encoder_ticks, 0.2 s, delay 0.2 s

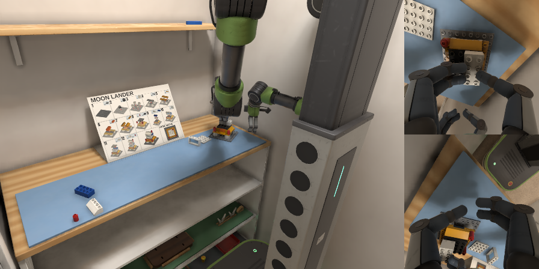R joints -8 -24 119 -31 -69 -126, 358 -236 74, 0 0 -100, -75 66 0, 14, tips 0 -16 129, 12 15 130, -12 15 130. L joints -42 22 72 17 -57 151, 499 -190 92, 1 0 -100, 42 -91 0, 14, tips 0 16 130, 12 -16 131, -12 -16 131. Torso joints 725. Base. Camera -396 727 626, 69 -58 -44, -63 -77 3
1954,1775,3397,1690,1261,617,14,0,-16,129,12,15,130,-12,15,130,1571,2296,2863,2245,1404,3772,14,0,16,130,12,-16,131,-12,-16,131,725,0,0,2048

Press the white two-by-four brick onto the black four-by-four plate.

1955,1775,3396,1690,1261,616,13,0,-16,129,12,15,129,-12,16,130,1571,2299,2847,2244,1411,3769,0,0,9,126,12,-12,129,-12,-11,129,725,0,0,2048
